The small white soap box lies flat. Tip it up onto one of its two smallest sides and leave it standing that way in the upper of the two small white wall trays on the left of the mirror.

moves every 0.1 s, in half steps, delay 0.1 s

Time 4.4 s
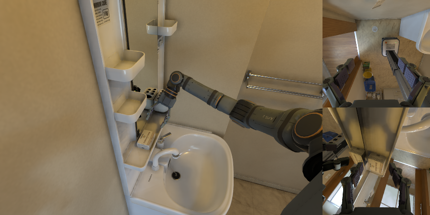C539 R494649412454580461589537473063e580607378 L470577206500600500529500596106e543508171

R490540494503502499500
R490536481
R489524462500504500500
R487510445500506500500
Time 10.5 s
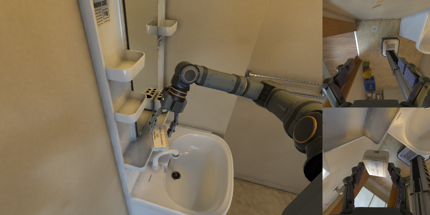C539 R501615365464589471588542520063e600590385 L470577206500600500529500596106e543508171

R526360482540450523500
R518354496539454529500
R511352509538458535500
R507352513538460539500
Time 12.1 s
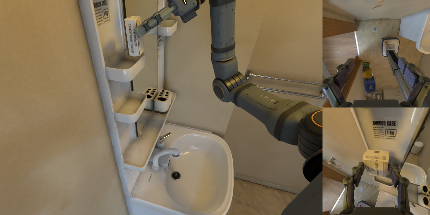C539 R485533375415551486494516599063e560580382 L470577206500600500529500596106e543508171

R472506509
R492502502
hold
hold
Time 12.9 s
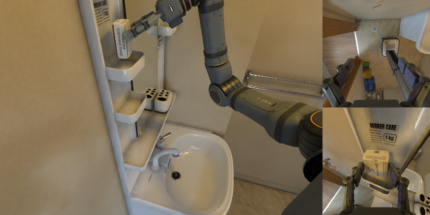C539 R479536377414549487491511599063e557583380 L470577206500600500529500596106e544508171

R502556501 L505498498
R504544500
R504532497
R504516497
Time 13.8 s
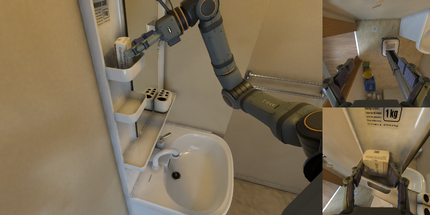C539 R479547377414549487491511599063e571588384 L470577206500600500529500596106e543508171

hold
hold
hold
R505496498
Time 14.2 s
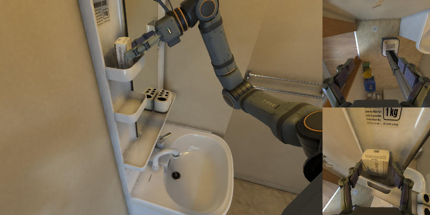C539 R479548377414549487491511599078e571589384 L470577206500600500529500596106e543508171

R518488501
R535478503
R550468505
R559460506
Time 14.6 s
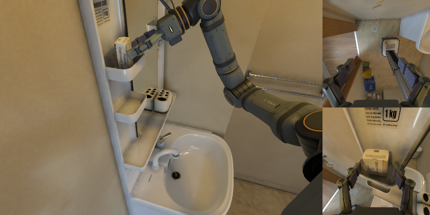C539 R481546378414549487491511599078e574587385 L470577206500600500529500596106e543508171

R561456506
R558454507
R547460506
R535470503
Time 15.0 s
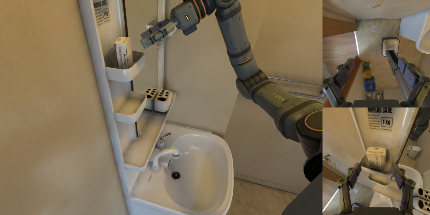C539 R491539379414549487491511599078e583580388 L471577206500600500529500596106e543508171

R519484499
hold
hold
R504498497
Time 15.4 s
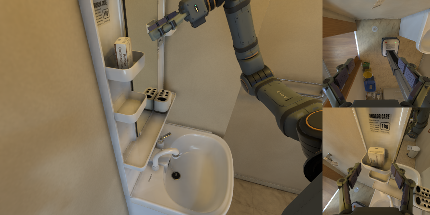C539 R495535380414549487491511599078e586577388 L470577206500600500529500596106e543508171

hold
hold
hold
hold
R504498497
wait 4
R504500497
hold
hold
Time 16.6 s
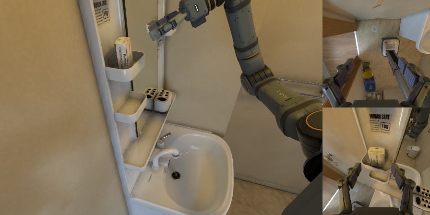C539 R495535380414549487491511599078e586577388 L470577206500600500529500596106e543508171

R504498497
hold
hold
hold
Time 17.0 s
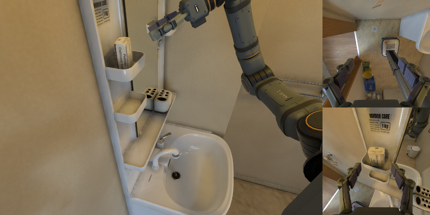C539 R495535380414549487491511599078e586577388 L470577206500600500529500596106e543508171

hold
hold
hold
hold
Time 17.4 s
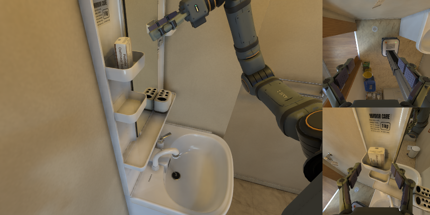C539 R495535380414549487491511599078e586577388 L470577206500600500529500596106e543508171

done
